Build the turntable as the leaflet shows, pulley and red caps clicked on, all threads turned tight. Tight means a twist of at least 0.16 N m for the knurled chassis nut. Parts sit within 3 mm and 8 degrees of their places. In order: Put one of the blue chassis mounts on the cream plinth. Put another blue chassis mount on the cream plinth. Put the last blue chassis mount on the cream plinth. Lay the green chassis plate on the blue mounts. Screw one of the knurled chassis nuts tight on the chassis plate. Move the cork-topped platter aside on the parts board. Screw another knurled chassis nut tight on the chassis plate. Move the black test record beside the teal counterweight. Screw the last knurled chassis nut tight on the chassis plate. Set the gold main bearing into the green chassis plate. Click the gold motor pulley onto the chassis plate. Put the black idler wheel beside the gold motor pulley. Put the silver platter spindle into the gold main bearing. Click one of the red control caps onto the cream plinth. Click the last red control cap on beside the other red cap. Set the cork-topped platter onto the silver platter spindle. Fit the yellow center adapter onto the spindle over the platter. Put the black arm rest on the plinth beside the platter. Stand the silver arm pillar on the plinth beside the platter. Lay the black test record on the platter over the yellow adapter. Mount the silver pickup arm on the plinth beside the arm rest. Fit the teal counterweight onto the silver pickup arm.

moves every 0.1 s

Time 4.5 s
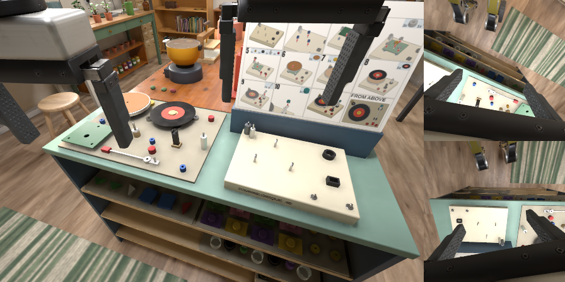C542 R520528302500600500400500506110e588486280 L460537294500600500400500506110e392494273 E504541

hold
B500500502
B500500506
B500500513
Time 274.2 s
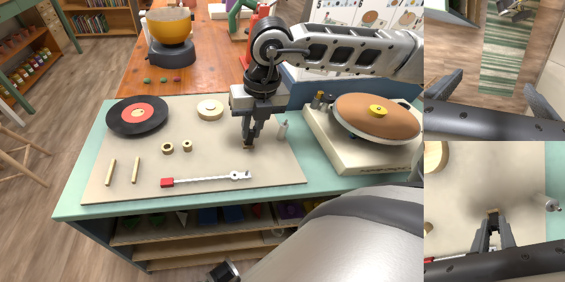C548 R524584333500600500599500510017e595532319 L394546238500600500504500400110e385521172 E468548

R500491500
R501491500
R504491499
R511491496
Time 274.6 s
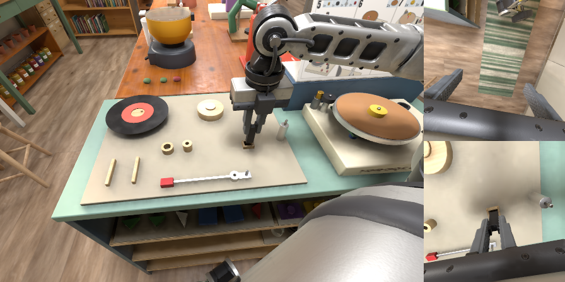C548 R525580333500600500599500510017e595531319 L394546238500600500504500400110e385521172 E468548

R527492491
R543494486
R553494482
R557494481
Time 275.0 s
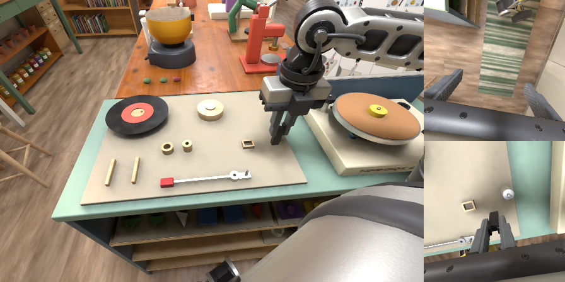C548 R542577327500600501599500510017e610526302 L394546238500600500504500400110e385521172 E468548

R558494481e532485429
R557494481499501499500
R557494482
R557494482500501500500
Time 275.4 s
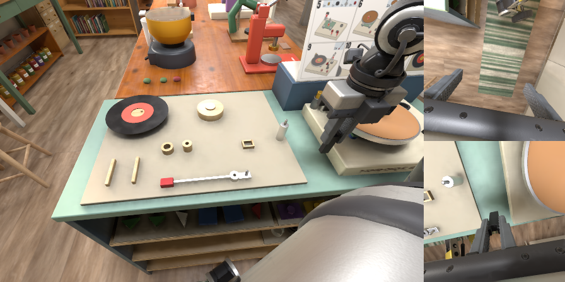C548 R567574319500600500600500510017e620520270 L394546238500600500504500400110e385521172 E468548

R558493483e499499434
R559494486e495503445
R560494491e493502459
R560493497e494500474
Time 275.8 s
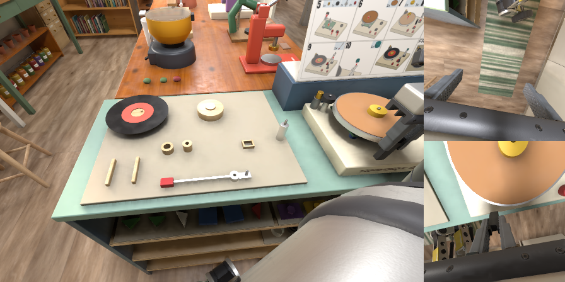C548 R593571313499600500600501509017e619520245 L394546238500600500504500400110e385521172 E468548

R560494505500501499500e497499491
R559494514e501498505
R556494523e505499520
R552494531e507499532
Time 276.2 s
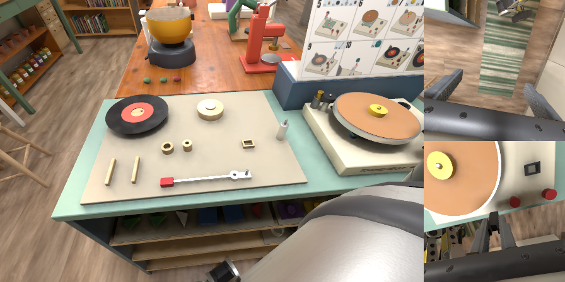C548 R619568318499600500600501508017e619520246 L394546238500600500504500400110e385521172 E468548

R548496534e506498538
R542497531e504499537
R529499523
R516503514
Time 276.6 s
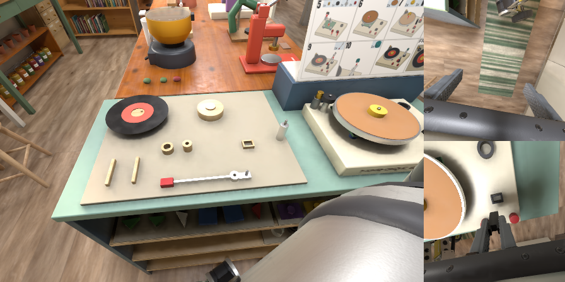C548 R636567330499600500600501508017e621520260 L394546238500600500504500400110e385521172 E468548

R506503507
R501501503
hold
hold
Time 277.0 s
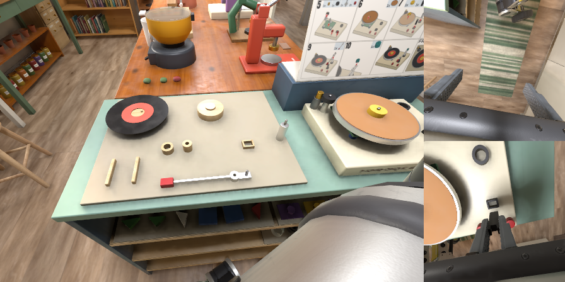C548 R638568332500600500600500508017e621520262 L394546238500600500504500400110e385521172 E468548

R499503504
R499506508
R500509510
R500512509
